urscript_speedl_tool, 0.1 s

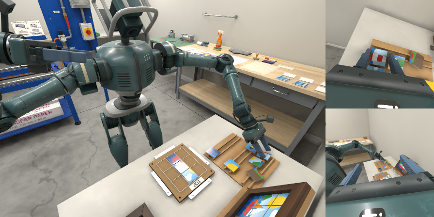R -188 115 387, 96 17 24, 28 -23 -93, 110. L 467 564 479, 47 68 -56, -75 -2 -66, 51. Base. Camera 603, 1 57 82, 100 -1 0

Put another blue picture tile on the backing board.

speedl(in_tool([0.000, 0.000, 0.000, 0.00, 0.00, 0.00]), a=5) # right
rq_move(0) # right
speedl(in_tool([-0.016, 0.001, 0.015, 0.00, 0.00, 0.00]), a=5) # left
rq_move(136) # left
set_base([0.000, 0.000, 0.00])
